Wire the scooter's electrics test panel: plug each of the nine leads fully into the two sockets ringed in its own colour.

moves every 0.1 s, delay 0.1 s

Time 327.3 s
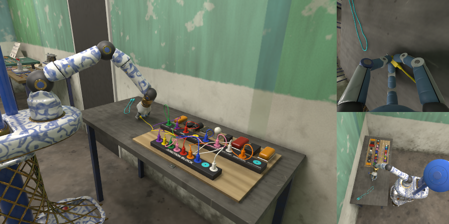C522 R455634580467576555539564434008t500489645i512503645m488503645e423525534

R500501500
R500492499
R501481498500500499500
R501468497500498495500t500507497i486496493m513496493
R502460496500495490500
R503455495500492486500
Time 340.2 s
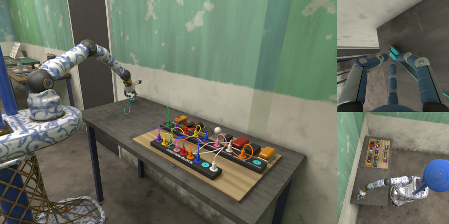C522 R430624661504577564495564423024t500480647i517510646m484510646e388527569

R503516504
R502515502
R501511501
R500507500
R499504500
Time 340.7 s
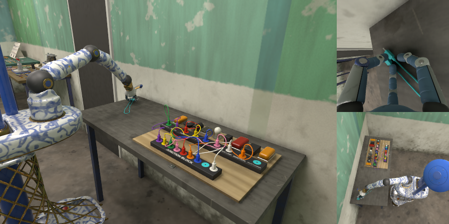C522 R431632662505576564494565424023t500480647i517510646m484509646e391533570

R497503500m499501500
R495502500m498501501
R493501501m497502501
R494500501i500501501m497502502
R496499501m497503502
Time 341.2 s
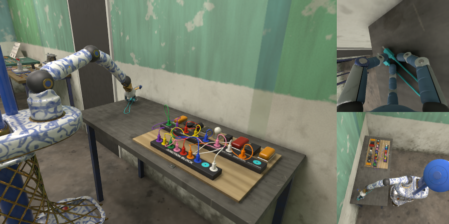C522 R429633662505576564494565424023t500480647i517509646m484509646e391533570

Ri500502501
R501499503
R504499506
R504500508
R502501508i500499500
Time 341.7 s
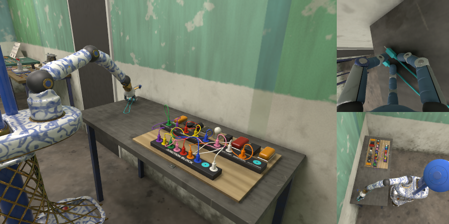C522 R430632664505576564494565424025t500480647i517511647m482510647e390535571

R502501507
R502501508m499501500
R502502508
R502502508
hold
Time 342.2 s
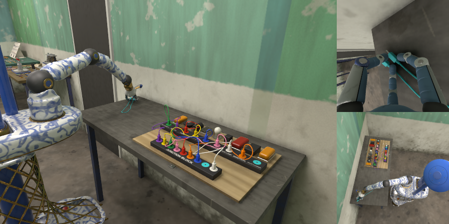C522 R431633668505576564494565424024t500480647i517509647m483509646e389540573

Ri500501500
hold
Ri501502500m499503501
hold
R500500501
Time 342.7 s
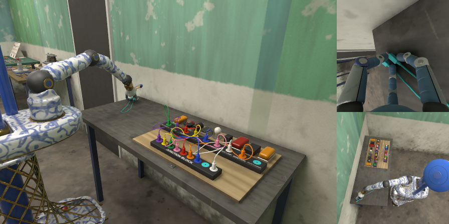C522 R431633669505576564494565424024t500480647i517509646m483509646e388540573

R501497502500497500500
R501493502500493500500
R501492503
R501494505500498500500i500499500m500499500
R500500504
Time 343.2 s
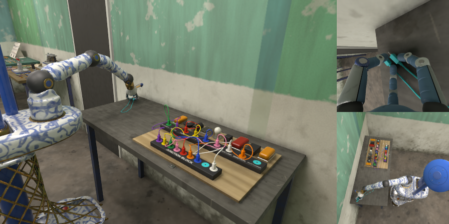C522 R431630670501576565498565424026t500480647i517511646m482512647e389541573

R500505501
hold
hold
R500500500m501499500
hold
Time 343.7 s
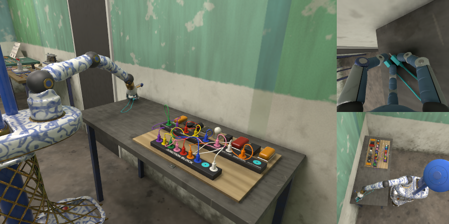C522 R431632671501576565499565424025t500480647i517510646m482511647e389543574

hold
R500504500t500503500i498499500m503498500
R500508500t500508500i493496500m505497500
R500507500t500505500i496498500
R500505500t500505500i496499500m505498500
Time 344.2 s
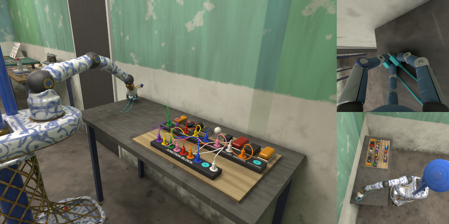C522 R431633671501576565499565424015t500484647i514507646m486506646e390544574

Rt500501500m502501500
Rt500504498i494499498m506499497
Rt500508496i489496495m512496494
R499503501t500512494i484493492m516494491
hold
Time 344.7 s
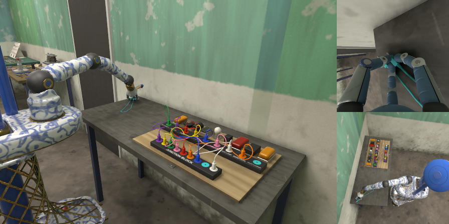C522 R431634671501576565499565424009t500488645i512504646m488504646e390544574

hold
R499503500
hold
R499501499
R499493498
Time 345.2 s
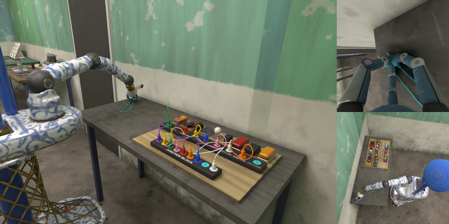C522 R431634671501576565499565424007t500490645i512504646m488503645e390544574

R499482496499499499500
R499473494500494495500
R499471492500489492500
R499472491499485490500
R499472489499484489500
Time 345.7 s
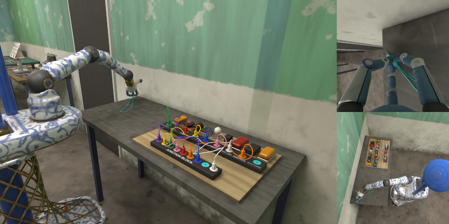C522 R431623668500576565512564424005t500493644i512504646m488503646e389535572

R498473488500484489500e497475491
R498475487500485490500
R498485492500490493500
hold
hold
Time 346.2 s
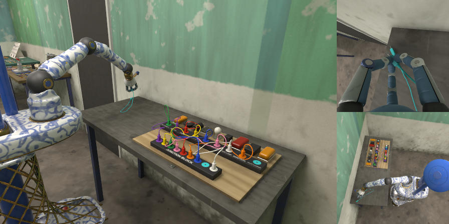C522 R429612663497576564540560431005t500493644i512504646m488503646e388523567

hold
R499489493500494496500
R497480486500487491500
R496476482500484489500
R496477483500484489500
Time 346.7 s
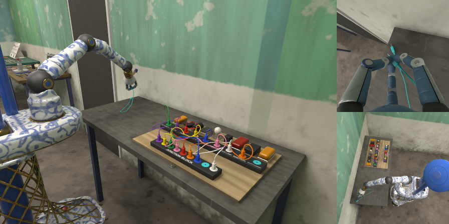C522 R429607659496577564553556436005t500493644i512504646m488503646e388518565

R496477483501484489500
R495477482501484489500
R495478481501484489500
R495479480500484489500
R495479480501484489500
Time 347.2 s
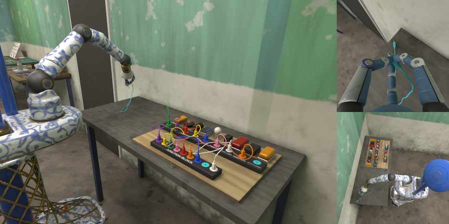C522 R426595649493576564580543457005t500493644i512504646m488503646e388506556

R495479480501483489500
R495480480501483489500t500506497
R495480480501484489500
R495480480501484489500
R494480480501484490500
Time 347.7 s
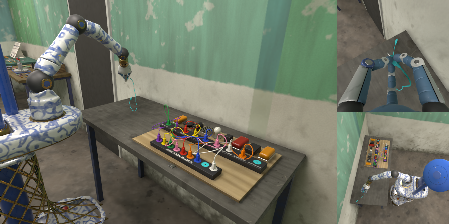C522 R423584639490576564596525485005t500493644i512504646m488503646e386495545

R495481479501484490500
R495480479502484489500
R495479480502484489500
R494479481502484489500
R495479481502484489500
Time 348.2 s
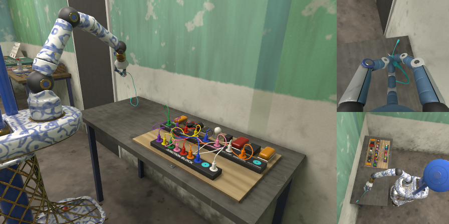C522 R420573628487576563599504515005t500493644i512504646m488503646e382487535

R495478482502484490500
R495478482502484489500
R495477484503484489500
R496476484503484489500
R497475485502484490500
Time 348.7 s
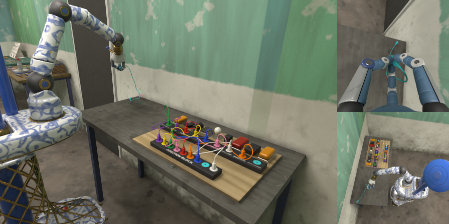C522 R417560618484576563587481545005t500493644i512504646m488503646e377481523

R497475486502484490500
R496474487503484489500
R496474488504483489500
R497473489504484489500
R498473490503484489500
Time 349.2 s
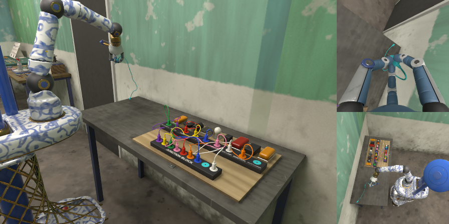C522 R415546611481576563565462566005t500493644i512504646m488503646e372477516

R498473491503484489500
R498472492504484490500
R498472493504484490500
R499472494504484489500
R499471495504484489500
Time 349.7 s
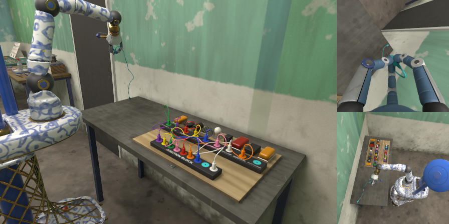C522 R414531607478575562534447578005t500493644i512504646m488503646e369476513

R499471497505484490500
R500471498505484490500
R500471499505485489500
R500471499505485489500
R500471499505484489500
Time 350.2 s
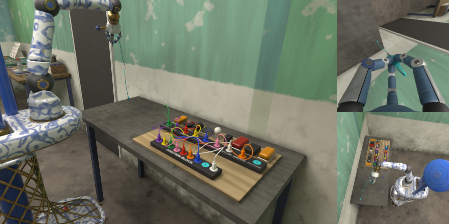C522 R414515606475575561499436577005t500493644i512504646m488503646e370476513

R500472500505484490500
R500472500505485490500
R500474500505486491500
R500484500503491494500
hold
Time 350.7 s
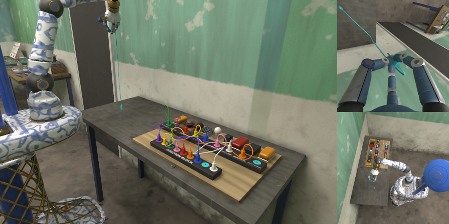C522 R414503606472574561471433568005t500493644i512504646m488503646e373477515

hold
hold
R500499500
hold
hold
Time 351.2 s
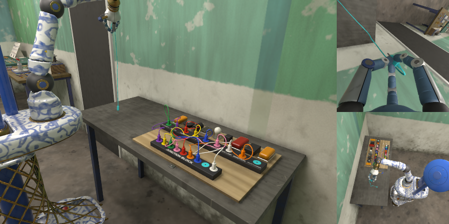C522 R414502606472574561469433568005t500493644i512504646m488503646e374478515

hold
hold
hold
hold
hold
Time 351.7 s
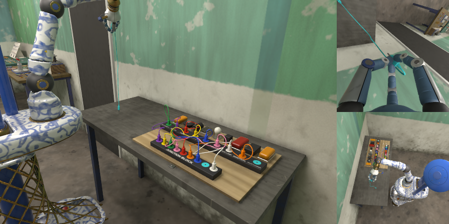C522 R414502606472574561470433568005t500493644i512504646m488503646e374478515

hold
hold
hold
hold
hold
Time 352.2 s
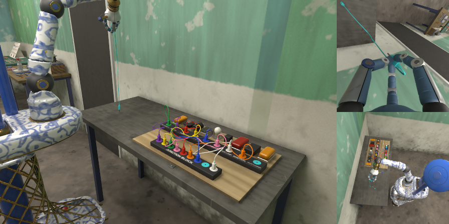C522 R414502606472574561470433568005t500493644i512504646m488503646e374478515

hold
hold
hold
hold
hold
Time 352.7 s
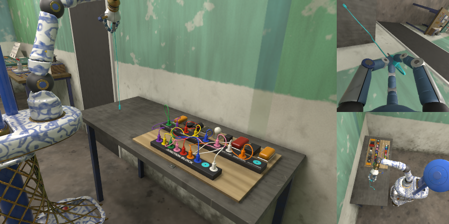C522 R414502606472574561470433568005t500493644i512504646m488503646e374478515

R500501495
R500503491
R501506486
R502508484
R502513482
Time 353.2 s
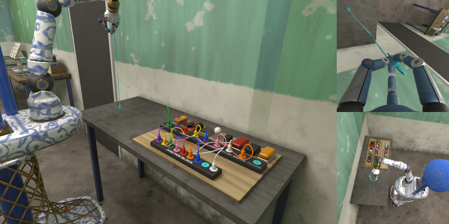C522 R414505601472574561470433568005t500493644i512504646m488503646e371476512

R504517480
R506522479
R508527479
R509532478
R510536477
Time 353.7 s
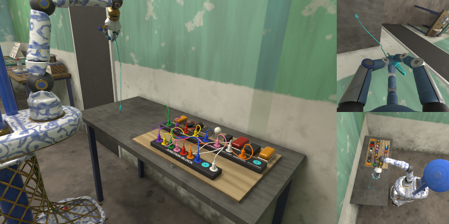C522 R417516591472574561470433567005t500493644i512504646m488503646e368475508

R512540476
R514544475
R516547473499501500500
R517548470499503500500
R518546466496509499500
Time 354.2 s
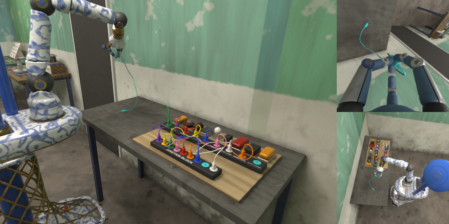C522 R424539577473574561471433568005t500493644i512504646m488503646e369475506

R518542463494514499500
R519537460493517499500
R521533457493519499500
R523529455494519499500
R523525453496519499500
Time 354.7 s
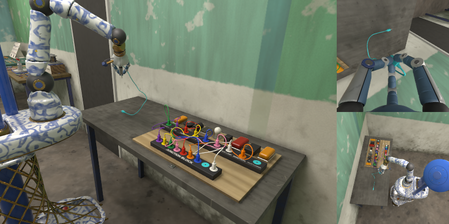C522 R435560556490580560491440579005t500493644i512504646m488503646e370475504

R524523452497519499500
R524522451497519499500
R524522451498519499500
R525522451499519498500
R524522451500519498500
